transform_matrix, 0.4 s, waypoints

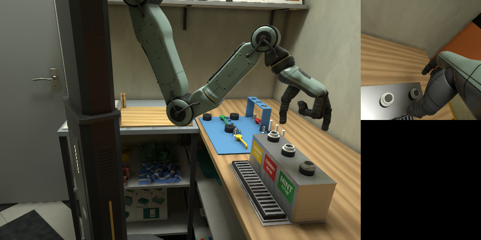R 365 -445 271, 2 -5 -100, 43 -90 5, 61, tips 19 3 149, 20 114 150, 8 52 89, -13 48 80. Base. Camera -309 -800 533, 53 77 -37, 83 -56 3
matrix: 0.904 0.426 0.023 0.365 0.427 -0.903 -0.047 -0.445 0.001 0.052 -0.999 0.271; gripper: 0.061; thumb: 0.019 0.003 0.149; index: 0.020 0.114 0.150; middle: 0.008 0.052 0.089; ring: -0.013 0.048 0.080
base: 0.000 0.000 0.000

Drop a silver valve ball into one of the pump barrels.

matrix: 0.919 0.395 0.019 0.408 0.395 -0.918 -0.034 -0.364 0.004 0.039 -0.999 0.232; gripper: 0.037; thumb: 0.021 0.020 0.132; index: 0.020 0.096 0.141
